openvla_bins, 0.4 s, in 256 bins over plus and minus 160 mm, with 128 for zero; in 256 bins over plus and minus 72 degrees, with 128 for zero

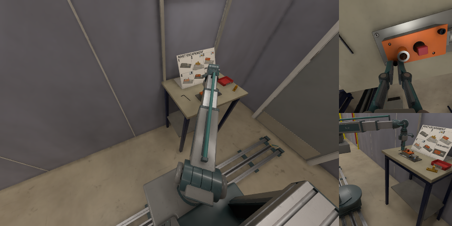R 304 -161 970, 0 64 77, 97 -17 14, 9. Base. Camera 1558, 0 -64 -77

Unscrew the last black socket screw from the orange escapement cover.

129 127 128 128 114 112 16 128 128 128
